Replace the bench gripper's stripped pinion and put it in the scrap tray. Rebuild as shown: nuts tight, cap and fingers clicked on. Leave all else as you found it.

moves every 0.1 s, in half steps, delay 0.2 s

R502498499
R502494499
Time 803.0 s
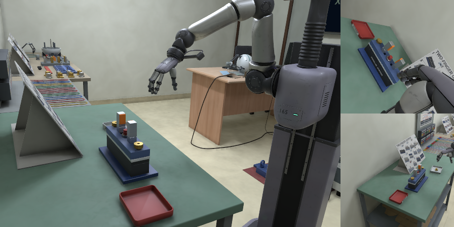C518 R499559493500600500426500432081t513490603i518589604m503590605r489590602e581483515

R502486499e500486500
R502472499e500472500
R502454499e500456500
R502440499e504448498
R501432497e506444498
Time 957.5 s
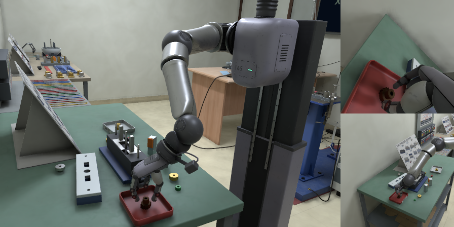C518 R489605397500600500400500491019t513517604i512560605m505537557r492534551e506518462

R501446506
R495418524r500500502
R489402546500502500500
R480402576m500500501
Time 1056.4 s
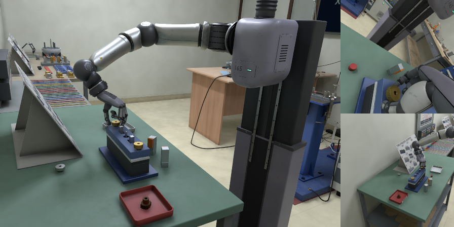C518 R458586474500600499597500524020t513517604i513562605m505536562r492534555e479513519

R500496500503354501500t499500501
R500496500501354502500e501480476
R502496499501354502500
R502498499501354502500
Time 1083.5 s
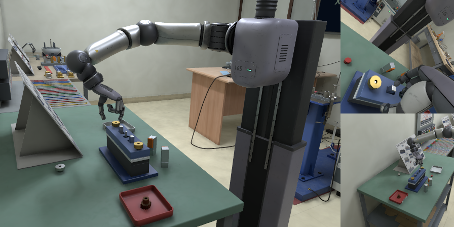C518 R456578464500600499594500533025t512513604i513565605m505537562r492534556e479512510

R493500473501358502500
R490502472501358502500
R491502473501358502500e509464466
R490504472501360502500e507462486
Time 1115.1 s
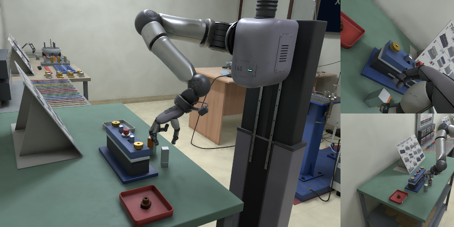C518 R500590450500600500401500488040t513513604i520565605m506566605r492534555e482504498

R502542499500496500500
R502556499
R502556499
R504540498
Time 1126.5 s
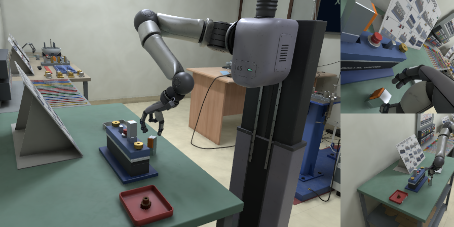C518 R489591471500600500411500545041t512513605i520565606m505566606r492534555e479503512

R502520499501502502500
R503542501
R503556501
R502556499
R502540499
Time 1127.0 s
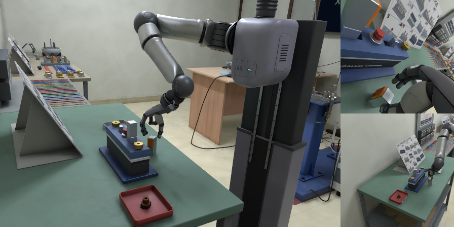C518 R489597471499600500411500546041t512513605i520565606m505566606r492534555e479506509

hold
R502508499500500500500
hold
hold
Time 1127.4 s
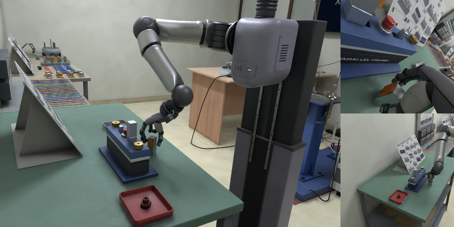C518 R489601471500600500411500546041t512513605i520565606m505566606r492534555e479509507

hold
R502498499t500506500i500494500m500494500
hold
Ri500494500m500494500
Rt500505500i500493500m500494500
Rt500505500i500493500m500494500
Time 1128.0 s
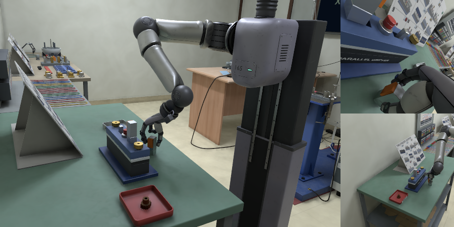C518 R489601471500600500411500546030t512518605i520560606m505561606r492534555e479509507

Rt500505500i500493500m500494500
Rt500505500i500493500m500493500
Rt500500499i499498499m500494499
Rt500504499i499496499m500498499
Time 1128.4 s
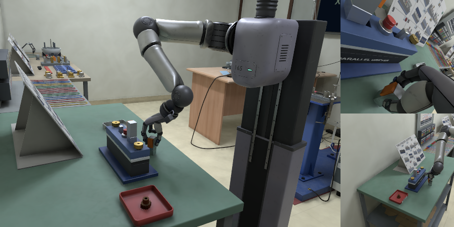C518 R489601471500600500411500546020t512521605i521554606m505555606r492534555e479509507

Rt501512497i499494498m500496498r500500499
Rt502519495i499492498m499494497r500500497
Rt502520494i498491497m499492496
R502490499i498490496
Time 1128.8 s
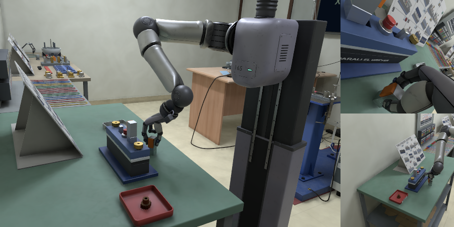C518 R489601471500600500411500546018t512522605i520552606m506553606r492534554e479509507

R502476499i498489496r500500498
R497452497500496500500r500500498
R491430495500488500500r500500498e500454537
R479410492500472500500e505442557
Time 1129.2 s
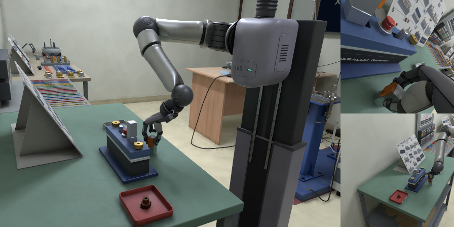C518 R489599471500600500411500546017t512522604i520552606m505552605r492534552e479507508

R462396488500454500500i499490497r500500498
R445392482500436500500
R432398477501422502500
R424410474501414502500r500501498
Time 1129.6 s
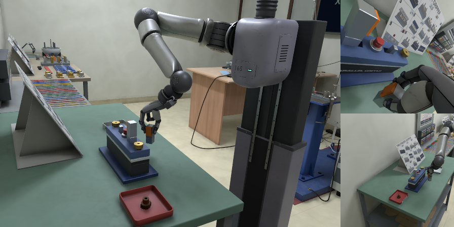C518 R484583469500600500404500526017t512523604i521552606m505552605r492534549e480497519

R421424473501410502500
R424442474501412502500
R432462477501418502500
R446484481499436503500r500501500e514514553
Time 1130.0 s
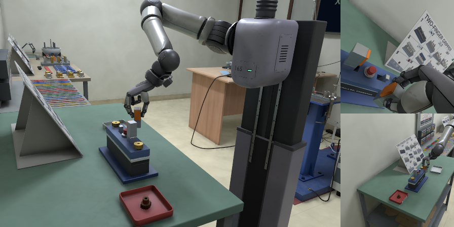C518 R472571465500600500402500480017t512523604i521552606m505552605r492535547e485491536

R464506487499456503500e504518531
R480516493500476500500
R492514497500488500500
hold
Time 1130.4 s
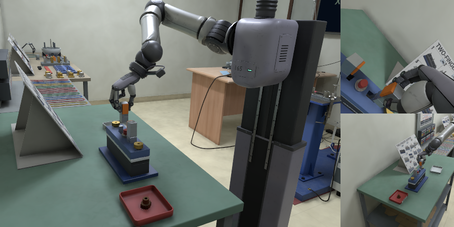C518 R464570463500600500412500453017t512523604i521552606m505552605r492536547e486493542

hold
hold
hold
R501500497497504499500
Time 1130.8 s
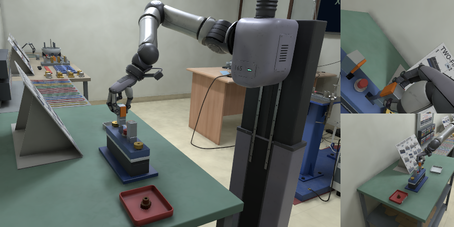C518 R464571463500600500413500451017t512523604i521552606m505552605r492536547e486493542

R501502497496506500500
R501502497494506501500
hold
R502502499
R502506499
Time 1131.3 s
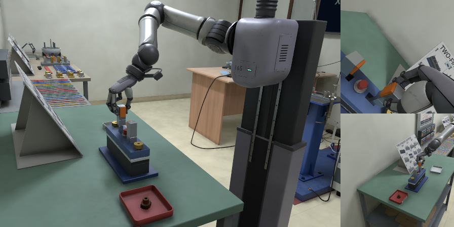C518 R464572462500600497412499453017t512523604i521552606m505552605r492536547e486494543

R502510499
R502512499
R502510499
hold
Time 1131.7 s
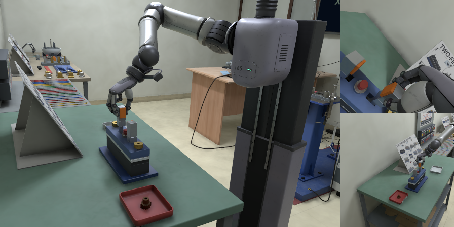C518 R464573462500600497411498454017t512523604i521552606m505552605r492536547e486495542

hold
hold
hold
R502504499t504527489i497485494m500488495
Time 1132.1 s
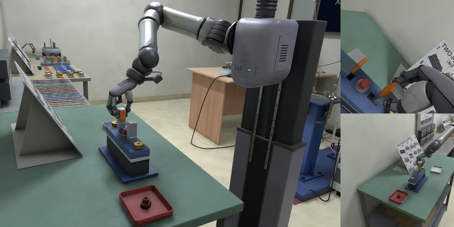C518 R464574462500600497411498454017t512523604i521552606m505552605r492536547e485495542

R502508499t505535483i496480491m499484492
R502514499t505535483
R502516499t505535483m499483492
R502516499
R502518499
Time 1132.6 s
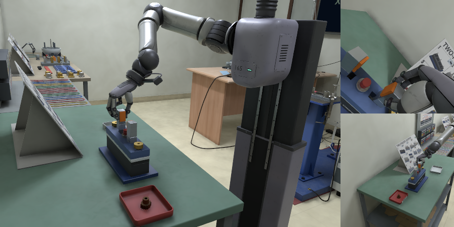C518 R464576462500600497411498454016t512524604i521552606m504552605r492536547e485495541

R502516499
R502518499
R502522499
R502526499
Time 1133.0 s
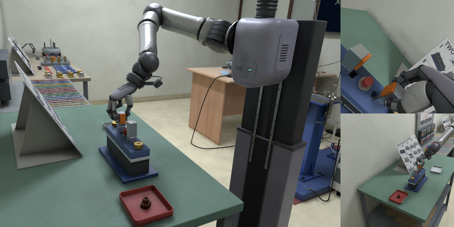C518 R464577462499600496411498454016t512524604i521551606m505552605r492536547e484496540

R502526499
hold
R502524499503500497500
hold
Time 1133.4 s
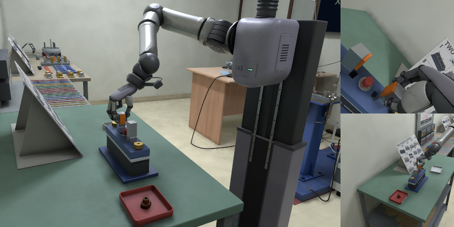C518 R464578462499600496411497454016t511524604i521551605m505552605r492536547e484496540

hold
hold
R503512501t505533485i496482493m499484492
R503502501t505530487i497484493m499486493
R503494501t504527489i498485494m499487494
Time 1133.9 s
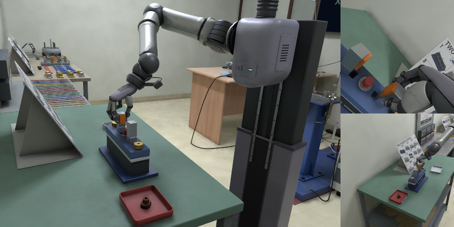C518 R464578462499600496411498454016t511524604i520551605m505552605r492536547e484496540

R503488501t504525491i499485495
Rt504524491i497486495m500488495
R502490499t503523492i497487495
Rm500489495
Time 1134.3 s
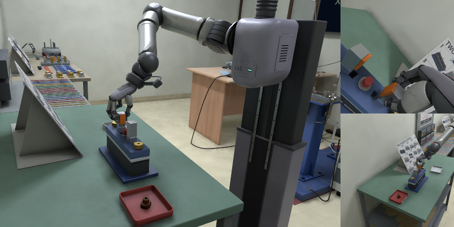C518 R464577462501600497411499454016t511523604i521551606m504552605r492536547e485495540

Rt503522492i498487495
hold
Rt503522493i498488496
Rt502517495i498491497m500492497
Rt501506499i499497499m500497499
R504490500t500499500i500501500m500501500
Rt500498500i500502500m500502500
Rt500497500i500503500m500503500
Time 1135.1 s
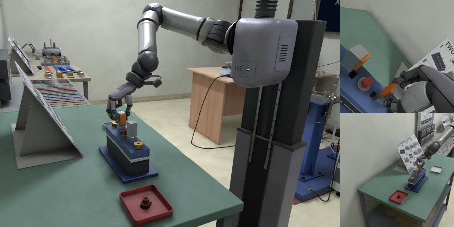C518 R463577462500600497411499454019t512521605i520552606m505553606r492536547e485495540

Rt500496500i500504500m500504500
R502500499t501491499i500514499m500511499r500499504
Rt501494499i500511499
Rt501496500r500499505
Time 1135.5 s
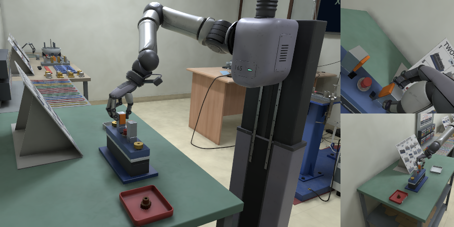C518 R464576462500600497411499454030t512516605i520559606m505559606r492536548e485495541

Rr500499504
R502496499t500497500i500503500m500503500r500499504
R502474499t500489500i500511500m500511500
R502448499t500481500i500519500m500519500e512488519
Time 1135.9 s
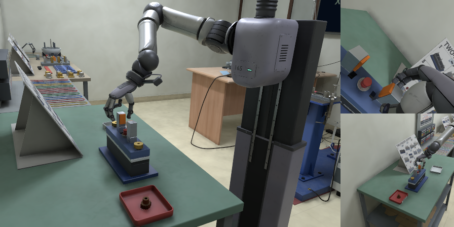C518 R464576462500600497411499454041t513512604i520566605m505566605r492534553e485495541

R501416506503500501500t500480499i499517500m500520500e522482536
R500394515m500514500
R498390527504500500500i500505499
R496396536504500500500
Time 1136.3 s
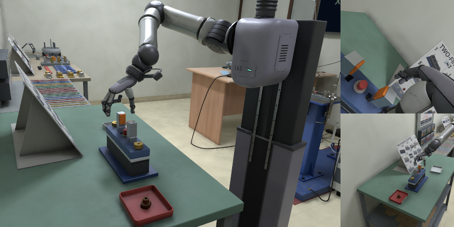C518 R463566463500600498411499454081t512491604i520587605m505588605r492534555e488492545

R496418543
R496440541
R497464529502500499500
hold
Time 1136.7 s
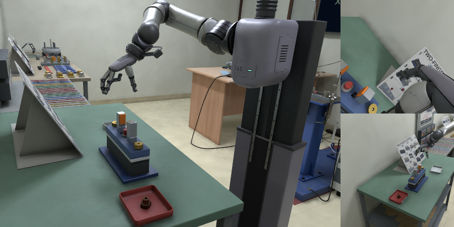C518 R463552469500600499411499454081t512490603i520589604m505590605r492534555e493493555

hold
hold
hold
hold
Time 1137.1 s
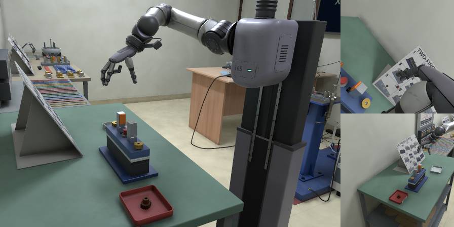C518 R462549472500600500411500454081t512490603i520589604m505590605r492534555e494494557

hold
hold
R499498498
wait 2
R502498499
hold
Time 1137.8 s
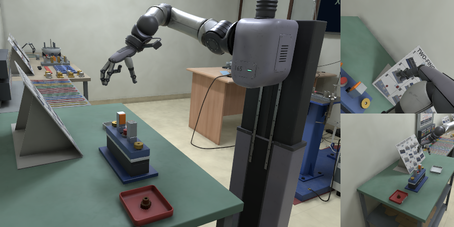C518 R462549472500600500411500454081t512490603i520589604m505590605r492534555e494494557

hold
hold
hold
hold
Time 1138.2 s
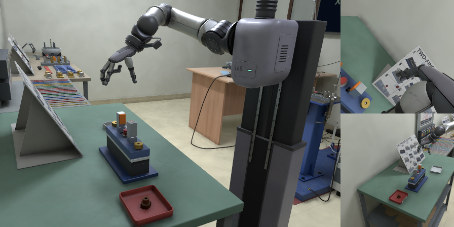C518 R462549472500600500411500454081t512490603i520589604m505590605r492534555e494494557

hold
hold
hold
hold
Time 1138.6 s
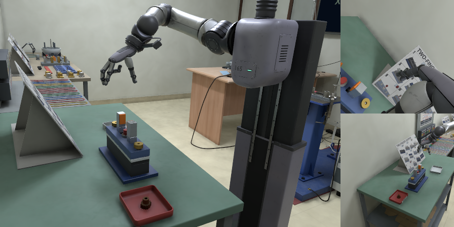C518 R462549472500600500411500454081t512490603i520589604m505590605r492534555e494494557

done
